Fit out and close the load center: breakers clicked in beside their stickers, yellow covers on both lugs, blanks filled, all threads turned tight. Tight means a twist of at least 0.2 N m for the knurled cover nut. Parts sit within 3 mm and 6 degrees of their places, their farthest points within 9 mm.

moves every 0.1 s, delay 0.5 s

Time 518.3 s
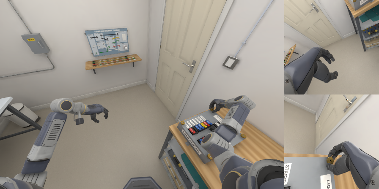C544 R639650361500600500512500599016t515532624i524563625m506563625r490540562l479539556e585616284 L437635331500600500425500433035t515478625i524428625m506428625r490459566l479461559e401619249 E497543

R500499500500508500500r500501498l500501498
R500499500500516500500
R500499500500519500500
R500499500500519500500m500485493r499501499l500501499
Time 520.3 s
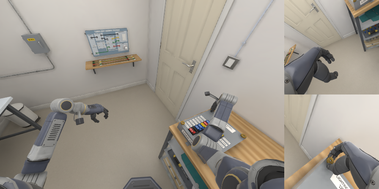C544 R640650361500600500575500566015t515532624i524563625m505562625r490543556l478542551e575621284 L437635331500600500425500433035t515478625i524428625m506428625r490459566l479461559e401619249 E497543

hold
R501498499500508500500
R501498499500515500500
R501498499500518500500t503533485i498485495
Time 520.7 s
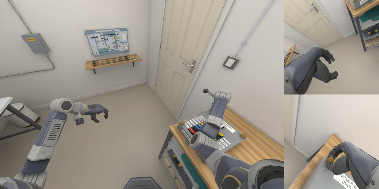C544 R639650361500600500587500550015t515532624i524563625m505562625r490543556l478542551e573620286 L437635331500600500425500433035t515478625i524428625m506428625r490459566l479461559e401619249 E497543

R501498499500519500500
R501498499500519500500
R501498499500517499500
R501498499500511499500
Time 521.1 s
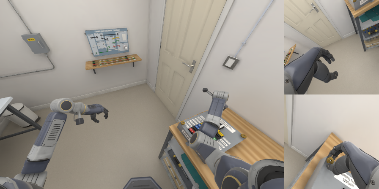C544 R639650361500600500592500539015t515532624i524563625m505562625r490543556l478542551e573619287 L437635331500600500425500433035t515478625i524428625m506428625r490459566l479461559e401619249 E497543

hold
hold
R501498498500507500500
R501498498500514500500
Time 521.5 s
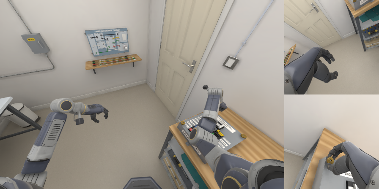C544 R639650361500600500599500513015t514532624i525562625m505562625r490543556l478542551e573615291 L437635331500600500425500433035t515478625i524428625m506428625r490459566l479461559e401619249 E497543

R501499498500516500500
R501498498500516500500
R501498498500510500500
Rt505530487i497487495m500485493
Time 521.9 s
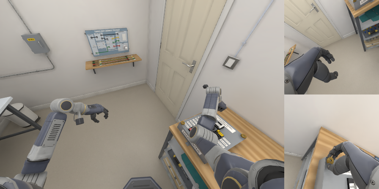C544 R639649361500600500600500506015t514532624i525562625m505562625r490543556l478542551e573613293 L437635331500600500425500433035t515478625i524428625m506428625r490459566l479461559e401619249 E497543

Rt505532486
Rt505533485i497486495m500484493
Rt504526490i497489496m500488495
Rt501509498i499496499m500496499
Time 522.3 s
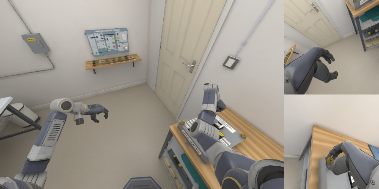C544 R639650361500600500599500485015t514532624i525562625m505562625r490543556l478542551e574608296 L437635330500600500425500433035t515478625i524428625m506428625r490459566l479461559e401619248 E497543

Rt500499500i500501500m500501500
Rt500498500i500502500m500502500
Rt500498500i500503500m500503500
Rt500497500i500504500m500504500
Rt500491499i500509500m500508500r500498504l500498504
Rt501491499i500507500l500499503
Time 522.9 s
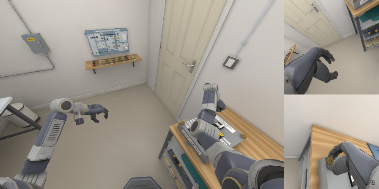C544 R640649361500600500599500485018t514530625i524563625m506563625r490543556l478542551e574608296 L437635330500600500425500433035t515478625i524428625m506428625r490459566l479461559e401619248 E497543

Rt501495500r500498507l501498506
Ri499501500m501502500r500500504l500499503
R500500499500497500500r500500503l500500502
R500500499500478500500t500501500r500500502l500500502
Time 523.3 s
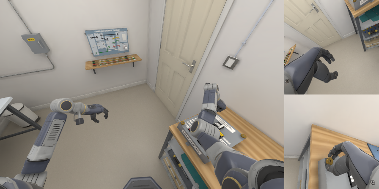C544 R640649361500600500599500485027t514526624i525568625m506568625r490543556l478541551e574608297 L437635331500600500425500433035t515478625i524428625m506428625r490459566l479461559e401619249 E497543

R499500499500458500500r500500502
R499499498500449500500r500500502
R500499498501447500500r500500502l501500502
R501499498501446500500
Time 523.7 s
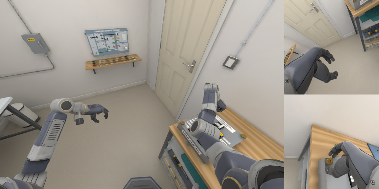C544 R640649361500600499599500487037t515520624i524572625m506573625r490541562l478540556e574609296 L437635331500600500425500433035t515478625i524428625m506428625r490459566l479461559e401619249 E497543

R500500499500446500500r500499501
R500500499500447501500
R500499499501451501500
R501498499501469500500
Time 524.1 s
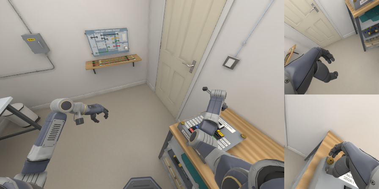C544 R639649361500600499584500554037t515521624i523572625m507573625r490541565l478540558e573620286 L437635331500600500425500433035t515478625i524428625m506428625r490459566l479461559e401619249 E497543

R500498499501488500500
Rl500499500
hold
hold
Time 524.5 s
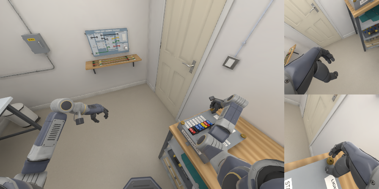C544 R639650361500600499523500597037t515521624i523572625m507573625r490540566l479540559e583617284 L437635331500600500425500433035t515478625i524428625m506428625r490459566l479461559e401619249 E497543

hold
R500500499
hold
R499500499
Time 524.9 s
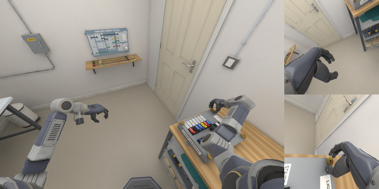C544 R640649361501600500512500599037t515521624i523572625m507573625r490540566l479539559e585616284 L437635331500600500425500433035t515478625i524428625m506428625r490459566l479461559e401619249 E497543

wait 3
Rt500505500i500496500m500495500
hold
Ri500496500m500495500
Rt500504500i500496500m500495500
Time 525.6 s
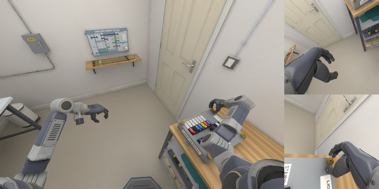C544 R639649361500600500512500599037t515521624i523572625m507573625r490540566l479539559e585616284 L437635331500600500425500433035t515478625i524428625m506428625r490459566l479461559e401619249 E497543

Rt500504500i500496500m500495500
Rt500504500i500496500m500495500
Rt500504500i500496500m500497500
Rt500504500i500496500m500500499
Rt500499500i500496500
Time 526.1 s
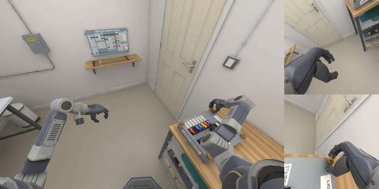C544 R639649361500600500512500599027t515525624i523568625m507567625r490540566l479539559e585616284 L437635331500600500425500433035t515478625i524428625m506428625r490459566l479461559e401619249 E497543

Rt501507498i500498499m500495498
Rt502519494i499492497m499489496r500501498l500501498
Rt502521493m499488496r500500497l501500497
Rt502523492i498491497m499488496l501501497
R500499499t503524492i498490497r500500497l501501497
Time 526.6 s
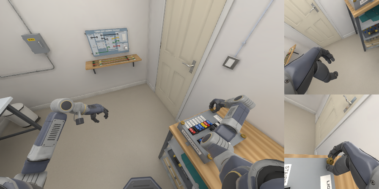C544 R639649361500600500512500599021t515528625i524563626m507565625r490540566l479539559e585616284 L437635331500600500425500433035t515478625i524428625m506428625r490459566l479461559e401619249 E497543

Rt503524491i498489496m500487495r500500497
Rt503525491l500500498
Rt503527490i498488496m500486494r500500497l500500498
Rt503527489l500500498
R500499499500504500500t503528489i497487496r500501497l500501498
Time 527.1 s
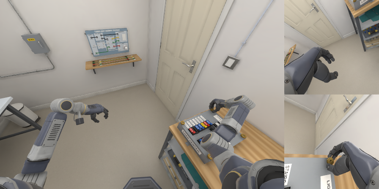C544 R639650361500600500512500599017t515531624i524562625m506563625r490540563l479539556e585616284 L437635331500600500425500433035t515478625i524428625m506428625r490459566l479461559e401619249 E497543

R500499499500512500500t503528488i497487495m499485493l500501498
R500499499500518500500t503529488i497486495
R500499499500519500500r499501499l500501499
R500499499500519500500t504530487r499501499l500501499
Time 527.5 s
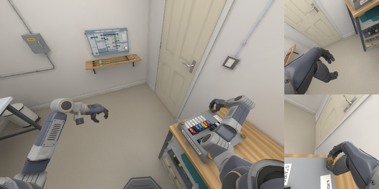C544 R639649361500600500512500599016t515531624i524562625m507563625r491540559l479540553e585616284 L437635331500600500425500433035t515478625i524428625m506428625r490459566l479461559e401619249 E497543

R500499499500520500500t505531486i497485494m499484492
R501499499500520500500t506532486m499483492r500501499
R501499499500519500500r500502499
R501499499500515500500
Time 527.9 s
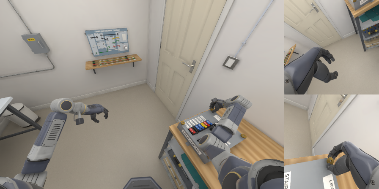C544 R639649361500600500534500594016t514531624i524562625m506563625r490541557l478541552e581619283 L437635331500600500425500433035t515478625i524428625m506428625r490459566l479461559e401619249 E497543

hold
hold
hold
R501499498500506500500t509532485i498485494
